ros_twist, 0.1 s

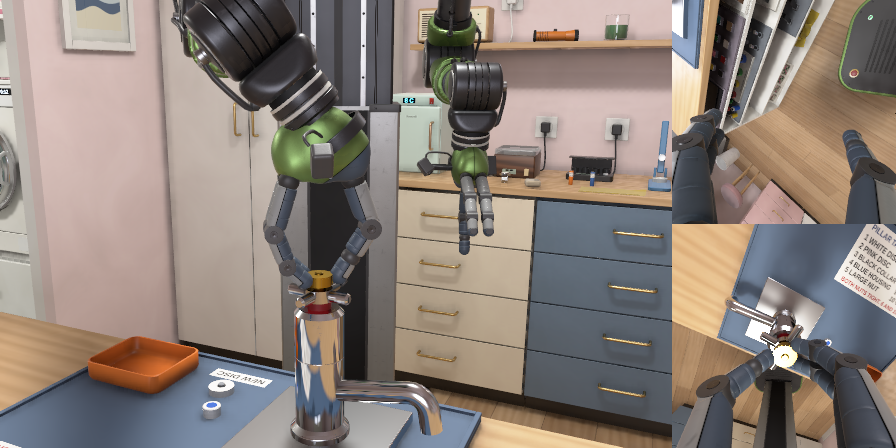R 663 5 191, 1 -1 -100, 16 -99 1, 17, tips 0 -18 145, 12 16 147, -12 16 146. L 254 220 121, 44 0 -90, -90 0 -44, 126, tips 0 75 145, 12 -74 147, -12 -74 147. Base. Camera 1268 41 375, -97 -3 -22, -3 100 0

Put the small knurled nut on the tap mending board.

right_twist: {linear: {x: -0.003, y: 0.002, z: 0.005}, angular: {x: 0.01, y: 0.01, z: 1.27}}
right_gripper: {position: 0.003}
right_thumb: {thumb_x: 0.000, thumb_y: 0.000, thumb_z: 0.000}
right_index: {index_x: 0.000, index_y: 0.000, index_z: 0.000}
right_middle: {middle_x: 0.000, middle_y: 0.000, middle_z: 0.000}
left_twist: {linear: {x: 0.000, y: 0.000, z: 0.000}, angular: {x: 0.00, y: 0.00, z: 0.00}}
left_gripper: {position: 0.126}
left_thumb: {thumb_x: 0.000, thumb_y: 0.000, thumb_z: 0.000}
left_index: {index_x: 0.000, index_y: 0.000, index_z: 0.000}
left_middle: {middle_x: 0.000, middle_y: 0.000, middle_z: 0.000}
cmd_vel: {linear: {x: 0.000, y: 0.000}, angular: {z: 0.00}}
